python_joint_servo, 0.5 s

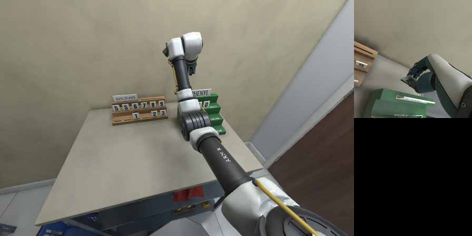R joints 77 13 65 -10 -101 9, 656 -399 235, -3 -8 -100, 89 -45 1, 0, tips 15 39 124, 24 53 125, 6 54 125, -10 42 56, -22 42 51. Torso joints 266. Base. Head -28 35. Camera 121 -45 513, 66 -38 -65, -47 -88 5
arm.servo_j([1.351, 0.223, 1.139, -0.170, -1.771, 0.164])
arm.gripper.move(0.000)
arm.move_thumb(0.015, 0.039, 0.124)
arm.move_index(0.024, 0.053, 0.125)
arm.move_middle(0.006, 0.054, 0.125)
arm.move_ring(-0.010, 0.042, 0.056)
arm.move_little(-0.022, 0.042, 0.051)
torso.move(0.266)
base.move(0.000, 0.000, 0.000)
head.move(-0.492, 0.615)

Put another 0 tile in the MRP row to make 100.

arm.servo_j([1.217, 0.603, 1.468, 0.322, -1.919, 0.024])
arm.move_thumb(0.016, 0.053, 0.119)
arm.move_index(0.022, 0.046, 0.122)
arm.move_middle(0.006, 0.047, 0.122)
arm.move_little(-0.022, 0.041, 0.051)
